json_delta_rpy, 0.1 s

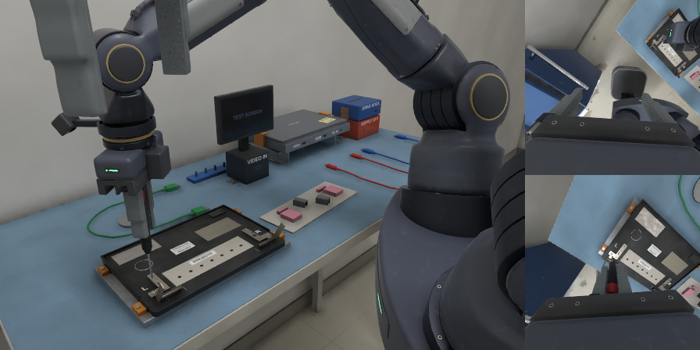R 504 54 146, 0 0 -100, 9 -100 1, 15. L 366 256 391, 0 0 -100, 0 -100 0, 110. Base. Camera 230 501 435, 20 -89 -40, -98 -21 -2

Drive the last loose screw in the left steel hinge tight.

{"right": {"position": {"x": -0.2, "y": 1.0, "z": -0.1}, "rotation": {"roll": -0.1, "pitch": 0.0, "yaw": 8.3}, "grip": 0.00}}
